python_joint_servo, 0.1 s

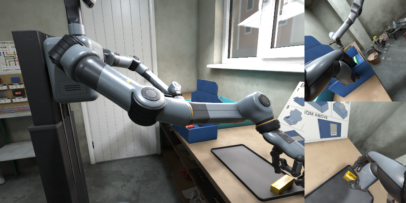R joints 46 35 -41 53 18 -77 89, 707 -407 845, 0 0 -100, 41 -91 0, 36, tips 17 21 123, 26 73 125, 6 73 124, -13 40 67. L joints 63 65 -99 82 -11 45 65, 531 143 858, 0 -31 -95, -5 95 -30, 4, tips 17 -37 123, 25 -59 124, 6 -57 124, -14 -43 57. Torso joints 678. Base. Camera 274 -785 1192, 10 97 -23, 99 -12 -6
right.servo_j([0.798, 0.611, -0.709, 0.923, 0.310, -1.352, 1.558])
right.gripper.move(0.036)
right.move_thumb(0.017, 0.021, 0.123)
right.move_index(0.026, 0.073, 0.125)
right.move_middle(0.006, 0.073, 0.124)
right.move_ring(-0.013, 0.040, 0.067)
left.servo_j([1.094, 1.134, -1.734, 1.432, -0.193, 0.789, 1.141])
left.gripper.move(0.004)
left.move_thumb(0.017, -0.037, 0.123)
left.move_index(0.025, -0.059, 0.124)
left.move_middle(0.006, -0.057, 0.124)
left.move_ring(-0.014, -0.043, 0.057)
torso.move(0.678)
base.move(0.000, 0.000, 0.000)

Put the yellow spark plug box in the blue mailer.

right.servo_j([0.796, 0.588, -0.723, 0.872, 0.300, -1.308, 1.572])
right.gripper.move(0.037)
right.move_thumb(0.017, 0.020, 0.123)
right.move_ring(-0.013, 0.040, 0.066)
left.servo_j([1.092, 1.135, -1.732, 1.432, -0.190, 0.791, 1.138])
left.gripper.move(0.000)
left.move_thumb(0.019, -0.063, 0.112)
left.move_index(0.024, -0.045, 0.118)
left.move_middle(0.006, -0.041, 0.114)
left.move_ring(-0.013, -0.043, 0.057)
